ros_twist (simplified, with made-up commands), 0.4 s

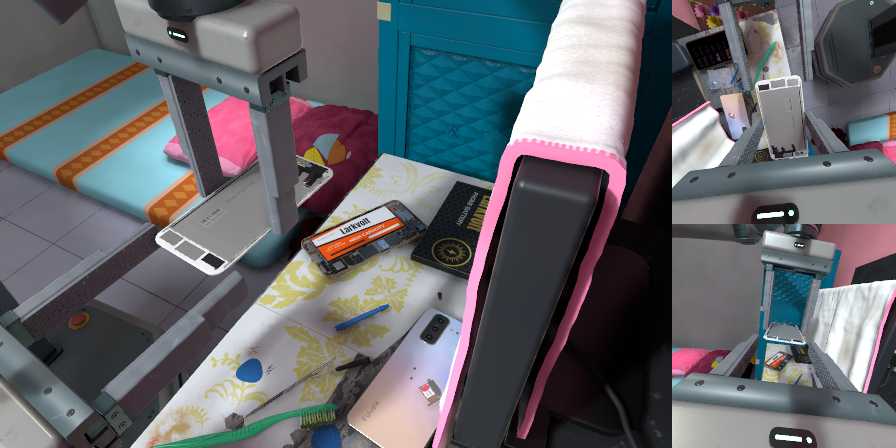R 583 33 171, 17 98 0, 98 -17 0, 92. L 596 106 189, -1 0 -100, -98 18 1, 76. Camera 823 -152 460, -35 65 -68, 90 43 -5

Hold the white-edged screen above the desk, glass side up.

right_twist: {linear: {x: 0.014, y: 0.072, z: 0.000}, angular: {x: 0.01, y: 0.02, z: 0.00}}
right_gripper: {position: 0.092}
left_twist: {linear: {x: 0.000, y: 0.000, z: 0.000}, angular: {x: 0.00, y: 0.00, z: 0.00}}
left_gripper: {position: 0.073}
